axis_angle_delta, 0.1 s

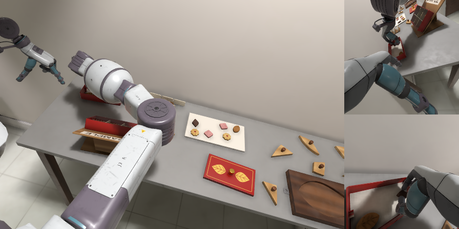R 795 259 37, 3 0 -100, 93 -35 3, 12, tips 24 35 133, 26 79 136, 9 55 85. L 640 514 81, -3 6 -100, -58 81 7, 106, tips 69 40 133, 33 -130 154, 8 -44 91. Base. Camera 192 -356 802, 64 27 -72, 52 -84 14

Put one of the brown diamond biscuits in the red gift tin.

right position: 0.1 0.0 -1.8; rotation: 0.59 -0.80 0.10 0.1; gripper: 0.9; thumb: 0.0 0.1 -0.1; index: 0.0 -0.3 -0.1; middle: 0.0 0.0 0.1
left position: 0.0 0.0 0.0; gripper: 10.6; index: 0.0 0.0 0.0; middle: 0.0 0.0 0.0
base: 0.0 0.0 0.0
